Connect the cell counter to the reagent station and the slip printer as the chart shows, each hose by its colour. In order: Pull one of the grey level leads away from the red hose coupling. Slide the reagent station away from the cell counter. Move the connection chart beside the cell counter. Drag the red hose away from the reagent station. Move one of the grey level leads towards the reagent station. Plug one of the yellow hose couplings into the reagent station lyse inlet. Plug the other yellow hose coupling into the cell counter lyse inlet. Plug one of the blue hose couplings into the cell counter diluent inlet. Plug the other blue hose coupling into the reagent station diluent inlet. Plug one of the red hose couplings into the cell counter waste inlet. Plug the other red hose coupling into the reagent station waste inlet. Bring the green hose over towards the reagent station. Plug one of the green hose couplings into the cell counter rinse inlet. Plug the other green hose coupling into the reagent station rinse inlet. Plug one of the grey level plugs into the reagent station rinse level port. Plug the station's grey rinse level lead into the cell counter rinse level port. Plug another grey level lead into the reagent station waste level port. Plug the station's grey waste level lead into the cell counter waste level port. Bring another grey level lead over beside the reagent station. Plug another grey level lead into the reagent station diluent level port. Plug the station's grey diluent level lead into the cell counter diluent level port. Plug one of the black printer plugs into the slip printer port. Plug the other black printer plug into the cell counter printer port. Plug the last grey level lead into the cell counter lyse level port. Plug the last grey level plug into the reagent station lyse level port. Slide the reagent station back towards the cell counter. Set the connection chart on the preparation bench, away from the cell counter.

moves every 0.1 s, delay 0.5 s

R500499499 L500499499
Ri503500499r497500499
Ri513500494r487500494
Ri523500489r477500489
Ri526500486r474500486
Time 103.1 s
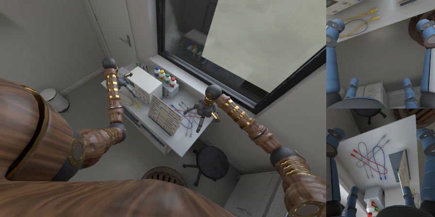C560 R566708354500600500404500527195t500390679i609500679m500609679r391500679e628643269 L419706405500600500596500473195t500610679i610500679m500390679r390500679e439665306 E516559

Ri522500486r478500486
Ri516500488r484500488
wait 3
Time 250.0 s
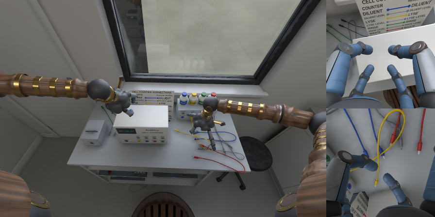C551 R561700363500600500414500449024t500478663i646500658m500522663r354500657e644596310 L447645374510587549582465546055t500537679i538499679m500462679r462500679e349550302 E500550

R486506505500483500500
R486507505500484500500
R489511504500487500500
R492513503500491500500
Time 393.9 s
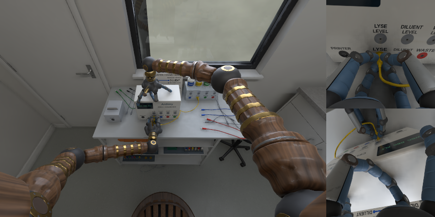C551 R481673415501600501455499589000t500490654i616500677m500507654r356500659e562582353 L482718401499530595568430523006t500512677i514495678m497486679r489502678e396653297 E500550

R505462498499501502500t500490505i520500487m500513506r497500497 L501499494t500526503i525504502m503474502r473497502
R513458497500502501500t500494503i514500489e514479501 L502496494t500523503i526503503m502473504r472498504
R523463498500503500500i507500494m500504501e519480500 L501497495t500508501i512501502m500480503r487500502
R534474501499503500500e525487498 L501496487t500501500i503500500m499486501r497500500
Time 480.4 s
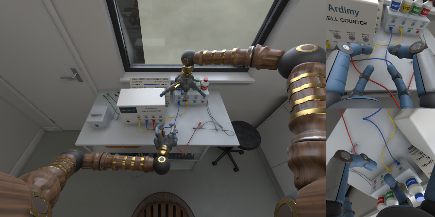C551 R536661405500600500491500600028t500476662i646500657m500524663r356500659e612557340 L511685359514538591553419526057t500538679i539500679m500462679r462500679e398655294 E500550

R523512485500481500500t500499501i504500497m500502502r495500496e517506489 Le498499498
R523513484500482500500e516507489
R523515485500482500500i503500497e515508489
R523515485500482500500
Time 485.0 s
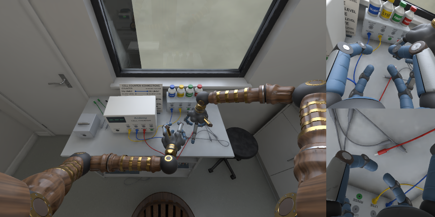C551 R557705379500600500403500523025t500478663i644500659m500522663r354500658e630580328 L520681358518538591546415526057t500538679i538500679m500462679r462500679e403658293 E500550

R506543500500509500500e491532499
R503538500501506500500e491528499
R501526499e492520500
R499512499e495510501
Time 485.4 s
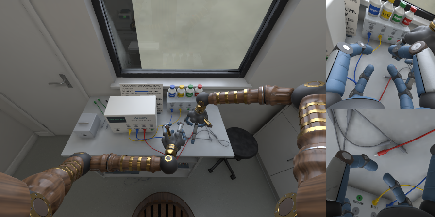C551 R559711380500600500404500527025t500478663i644500659m500522663r354500658e630584328 L520681358518537591546415526057t500538679i538500679m500462679r462500679e403658294 E500550

hold
R500499499
hold
hold
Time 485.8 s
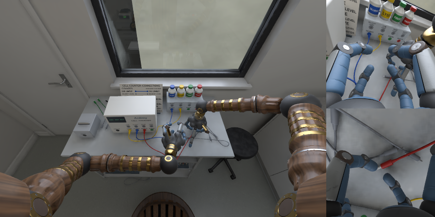C551 R560727380500600499406500535025t500478663i644500659m500522663r354500658e626595327 L520681358518538591546415526057t500538679i538500679m500462679r462500679e403658293 E500550

hold
hold
hold
R500499499
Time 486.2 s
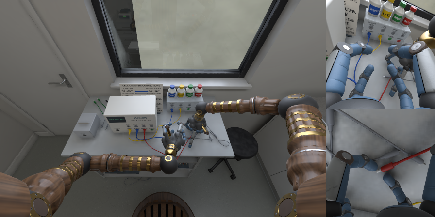C551 R561728380500600500406500535025t500478663i644500659m500522663r354500658e626595327 L520681358518537591546415526057t500538679i538500679m500462679r462500679e403658293 E500550

hold
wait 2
Rt500505500i502500498m500495500
hold
Rt500505500m500495500
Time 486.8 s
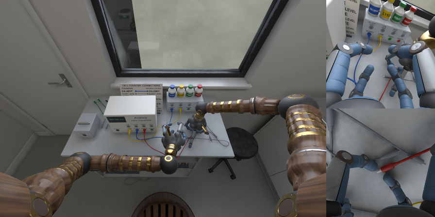C551 R561728380500600500406500535025t500478663i644500659m500522663r354500658e626595327 L520681358518537591546415526057t500538679i538500679m500462679r462500679e403658293 E500550

Rt500505500m500494499
Rt500505500m500495500
Rt500505500m500495500
Rt500505500m500495500
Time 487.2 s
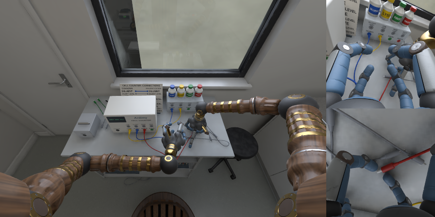C551 R561728380500600500406500535018t500481663i644500660m500519663r354500658e626595327 L520681358518537591546415526057t500538679i538500679m500462679r462500679e403658293 E500550

Rt500505500m500495500
Rt500502498i502500498m500496496r501500501
R499499499t500501497i500500499m500495495r503500503
Rt500503498i499500501m501494496r504500504
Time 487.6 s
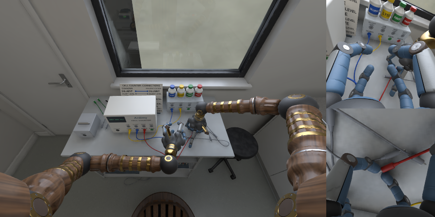C551 R561728380500600500406500535007t500487663i643500660m500514663r354500658e626595327 L520681358518537591546415526057t500538679i538500679m500462679r462500679e403658293 E500550

Ri499500501
Rt500505498i499500501r504500503
Ri497500502m500494497r505500504
R499498499t500505496i496500503m500493495r506500505
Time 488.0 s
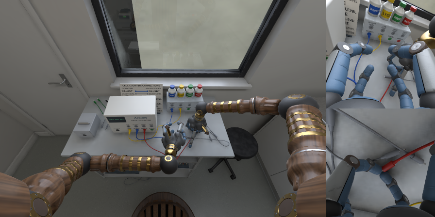C551 R561728380500600500406500535000t500490662i642500661m500510661r355500658e626595327 L520681358518537591546415526057t500538679i538500679m500462679r462500679e403658293 E500550

R499497499i495500503m500492495r508500506
R499493499t500506495i493500505m500492494r507500505
R499488499t500507495i492500505m500491494
R499483499i492500505m500490493r505500503
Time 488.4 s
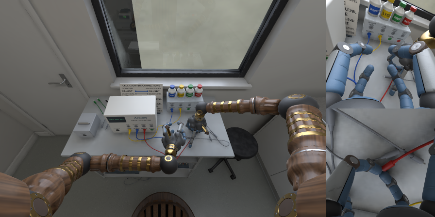C551 R561727380500600500406500535000t500491663i639500663m500510663r360500663e626595327 L520681358518537591546415526057t500538679i538500679m500462679r462500679e403658293 E500550

R499480499t500507494i492500505r506500504
R499483499i492500505r507500504
R500491499i492500504r507500504
hold
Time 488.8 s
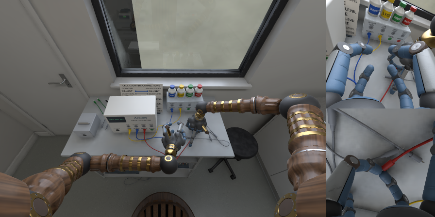C551 R561725380500600500406500535000t500491663i632500669m500509663r368500669e627594327 L520681358518537591546415526057t500538679i538500679m500462679r462500679e403658293 E500550

R499499499r505500502
Ri496500502r504500502
R499492499t500508493m500488491r504500502e499495502 L501500499499500496500
R499481499500500501500t500509493r504500502e504486500 L505501499498501490500
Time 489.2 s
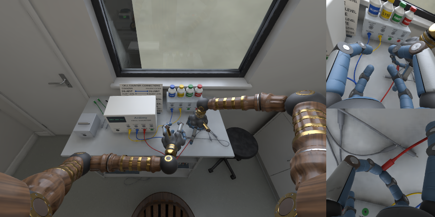C551 R561719380500600500406500535000t500491663i622500674m500509663r375500673e629590327 L520681358518537591546415526057t500538679i538500679m500462679r462500679e403658294 E500550

R501472498501500505500r503500501 L506502499498502486500
R505469496503500512500i499500500 L505502499497502484500
R509470494504500517500t500510492m500486489r502500500 L505502499497502484500
R510473494504500519500t500511490m500483486r501500500 L506502499497502484500
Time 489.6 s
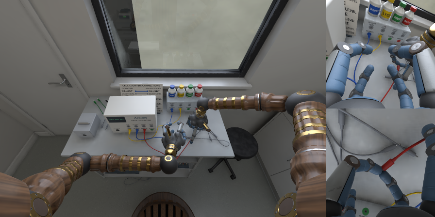C551 R561718380500600500406500535000t500491663i617500677m500509663r380500676e629589327 L520681358519538591544414526057t500538679i538500679m500462679r462500679e403658293 E500550

R509476495503500519500t500513488m500481484e533506458 L505502500496502484500
R508478495503500519500i501500500m500480483r499500500 L504502500496502484500
R508479495504500518500t500515487i502500499m500479482r498500499 L503502500496502484500e491501489
R508480495504500518500i503500499m500478481r497500499 L503501500496502485500
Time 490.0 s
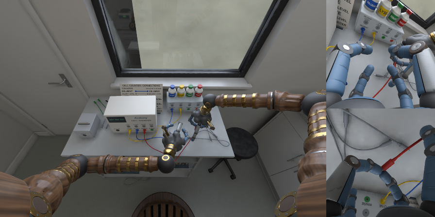C551 R562705379485599504408484535000t500491663i615500677m500510663r384500677e642584316 L524682358530536589524407529057t500538679i538500679m500462679r462500679e399658290 E500550

R508481495504500519500t500515486i503500498r497500499 L504501499496503485500
R508482495504500519500t500516485m500477479 L504502499495503485500
R507481495504500519500m500476479 L504502500495502485500
R506481495504500518500 L504501500495502484500e496504486
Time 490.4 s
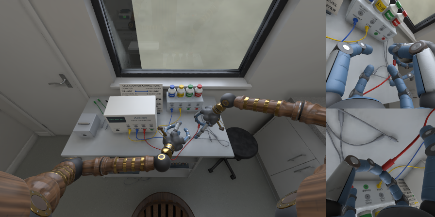C551 R565695377459591509415458533000t500491663i616500677m500510663r384500677e655588298 L526684359540532586502406534057t500538679i538500679m500462679r462500679e395658286 E500550

R503483495504500518500t500517484i500500501m500475477r501500500 L504502499495503484500e496505484
R499487494504500519500 L504502499495503485500
R494496495504500519500t500518483i498500501m500474476r502500501e484544477 L504502500495503485500
R489509499504500518500t500518482i497500501m500473475r502500501 L505502500495503485500
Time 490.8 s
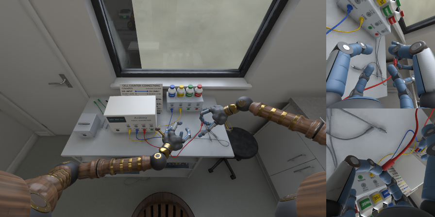C551 R568687376435575514430435530000t500491663i619500675m500510663r381500676e660602278 L529684359550528582482411541057t500538679i538500679m500462679r462500679e392658282 E500550

R486519501504500518500 L506503500495503485500
R484523502504500519500 L507503500495504486500
R483525502503500518500e463545502 L514509500496503489500
R481528503503500515500e463538508 L525517500
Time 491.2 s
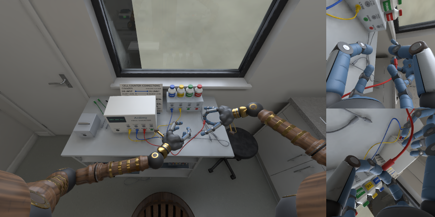C551 R568681374418554518451417525000t500491663i619500676m500510663r382500676e657619265 L532685359559521578464421549057t500538679i538500679m500462679r462500679e390661275 E500550

R481528503503500511500e468530510 L525521500
R483525503i499500501r501500501e478518510 L512521499500500500500e521511488
R487516501 L501516499
R493506499 Lm500501500
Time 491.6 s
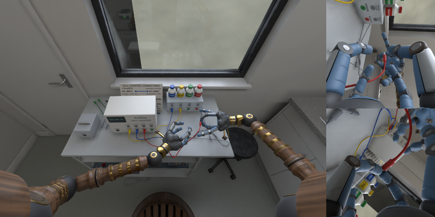C551 R562689376406528520476405520000t500491663i617500677m500509663r383500677e643641262 L537688360566514574451433556057t500538679i538500679m500462679r462500679e395665268 E500550

Rt500517484i499500500m500476478r502500500
Rt500514487i497500501m499480483r502500501
Rt500510491i496500501m499486489r504500501
Rt500509492m499488491
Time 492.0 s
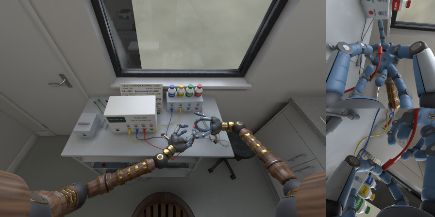C551 R555700377404517520486403518000t500491663i616500677m500509663r384500677e632650265 L543696360566513574450434557057t500538679i538500679m500462679r462500679e404670262 E500550

Ri499500500r501500500 Lm501500500
Ri502500499r498500499 L499499500
hold
hold
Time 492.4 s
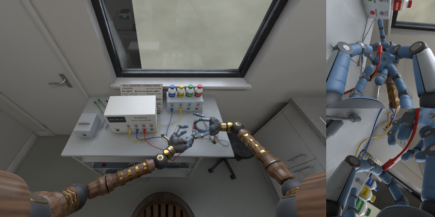C551 R555700377404518520486403518000t500491663i614500678m500509663r386500678e632650265 L543696360566514574451434557056t500538679i538500679m500462679r462500679e404670263 E500550

hold
L503502505t500495500i495500500m499505500r506500500
L508505511
L512505513t500494500m499505500
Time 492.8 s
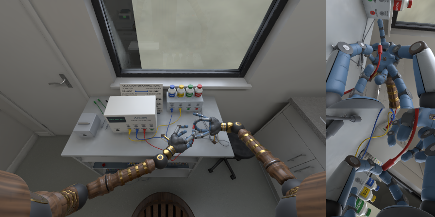C551 R555700377404518520485403518000t500491663i613500678m500509663r387500678e632650265 L543696360566514574451434557056t500538679i538500679m501462679r462500679e404670263 E500550

L512503513t500495500i495500500m500505500r504500500
L513500510t500499499i499500499m500502499r502500499
L512499508t500492497i488500496m500513495r513500495
L507499504t500499500i498500500m500501500r501500500
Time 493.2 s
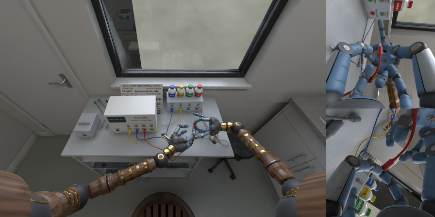C551 R555700377404518520485403518000t500491663i614500677m500509663r386500678e632650266 L545698363566514574451434557049t500535679i535500679m500465679r466500679e408671263 E500550

L502499500t500494498i492500497m500509497r509500497
Rt500510491i502500500m500488491r498500499 Lt500503501i503500502m500495502r495500502
Lt500502501m500495502
Lm500493503
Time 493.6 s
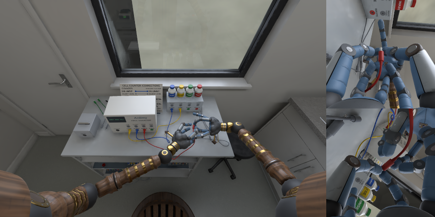C551 R555700377404518520485403518000t500491663i614500677m499509663r386500678e632650265 L551699368566514574451434557040t500530678i531500678m500471678r471500678e415673264 E500550

Lm500495502
Lm500497501
Rt500511489m500485488 L500498498
Rt500513488m500483486
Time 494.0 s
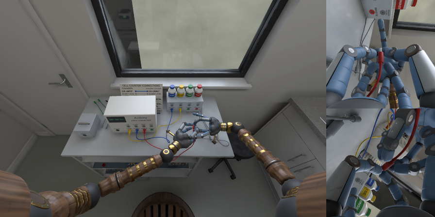C551 R555700377404518520485403518000t500491663i616500677m500509663r385500677e632650265 L552699369566514574451434557036t500528678i528500678m500473678r473500678e416673264 E500550

Rt500515486m500480483
Rt500517484m500478480
Rt500518482m500475477 Lm499500500
Rt500519481m500474476 L499500499501500499500t500495500i496500500m500506499r504500500
Rt500518483i499500500m500476478r501500501 L499500498501501499500
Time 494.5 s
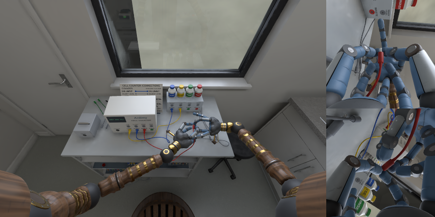C551 R555700377404518520485403518000t500491663i616500677m500509663r385500677e632650265 L552698368566514574451434557042t500530679i529500678m500468680r470500678e416673264 E500550

Rt500514486i498500501m500481484r503500502 L499500497t500495500i496500500m500506499r504500500
Rt500513488m500483486r502500501 Lt500495500i495500500m500505500r504500500
Rt500510491i498500501m500488491r502500501 Lt500495500m500505500r504500500
Ri499500500 Lt500495500i495500500r504500500
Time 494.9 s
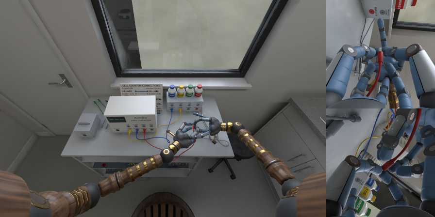C551 R555700377404518520485403518000t500491663i616500677m500509663r385500677e632650265 L552698368566513574451434557042t500530679i529500678m500468680r470500678e416673264 E500550

Ri500500499r499500499 Lt500495500i495500500m500505500r505500500
Ri501500499 Lt500495500i495500500m500505500r505500500
Lt500495500i495500500m500505500r505500500
Lt500500499i495500500m500505500r505500500
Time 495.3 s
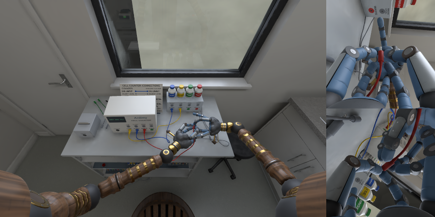C551 R555700377404518520485403518000t500491663i614500678m500509663r387500678e632650265 L552699368567513573451434557026t500522679i524500679m500476679r476500679e417674263 E500550

Rt500511490i502500499m500487490r498500500 Lt500501499i495500500m500505500r505500500
Rt500509492i501500500m500489492r499500500 Li494500500m500501500r505500500
Rt500503497m500496497 Lt500497499i497500498m500503498r503500498
R498499500t500499500i499500500m500501500r502500500 Lt500493497i491500494m500509494r509500494
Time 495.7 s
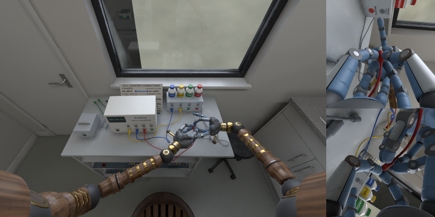C551 R555700377404518520485403518000t500491663i614500678m500509663r386500677e632650265 L552699368567513573451434557016t500517680i518500679m500482679r481500679e416674263 E500550

Rt500498500 Lt500489495i486500491m500515492r514500491
R499499499t500498500i499500500m500502500 Lt500489495i485500491m500515491r515500491
Rt500497500m500503500 Lt500490495
Rt500494500i508500497m500507500r492500497 L499499499
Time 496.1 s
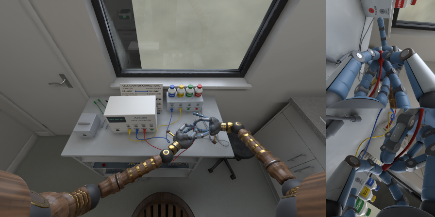C551 R555700377404518520485403518000t500491663i615500677m500510664r385500677e632650265 L552699368567513573451434557014t500518679i515500680m500484680r483500680e416674263 E500550

Rt500493500i519500490m500506500r484500492
Rt500495500i518500490m500504500r478500488 Lr514499492
Rt500499500i516500490
Rt500501500i514500490r486500490
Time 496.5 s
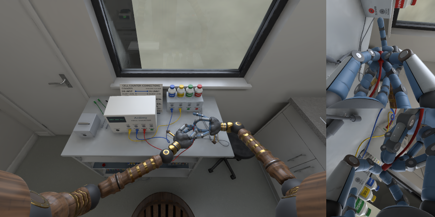C551 R555700377404518520485403518003t500489663i614500677m500511663r387500677e632650265 L552699368567513573451434557010t500515678i515500678m501485678r485501678e417674263 E500550

R500499500i511500492r489500491
R500499502i509500493r491500493
R502499505
R506499506i503500497r497500498
